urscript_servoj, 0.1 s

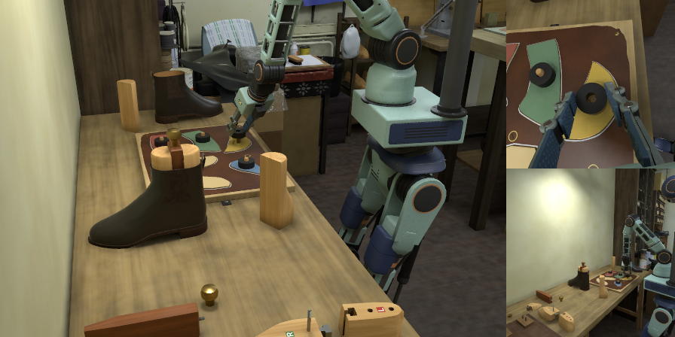R joints -17 39 -25 134 72 -20 172, 430 -200 78, 24 -58 -78, -92 -38 0, 46. Torso joints 436. Base. Camera 607 1340 658, -13 -90 -42, -99 14 0
servoj([-0.2949, 0.6753, -0.4439, 2.3347, 1.2642, -0.3563, 3.0002])
rq_move(171)
set_torso([0.436])
set_base([0.000, 0.000, 0.0000])

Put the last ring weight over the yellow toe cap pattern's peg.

servoj([-0.1308, 0.6803, -0.2615, 2.3290, 1.2325, -0.4638, 3.0006])
rq_move(188)
